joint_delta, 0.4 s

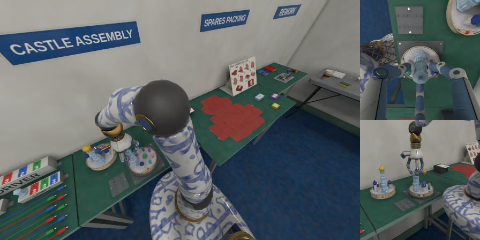R joints -23 11 2 118 0 51 55, 400 156 169, 0 0 -100, 87 -50 0, 44, tips 0 -30 147, 26 15 147, -26 15 146. Torso joints 515. Base. Camera 6 106 739, 56 -39 -73, -57 -82 0

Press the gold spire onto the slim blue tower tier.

R528473487442504584446505t500498500i502501500m498501500 B500500500
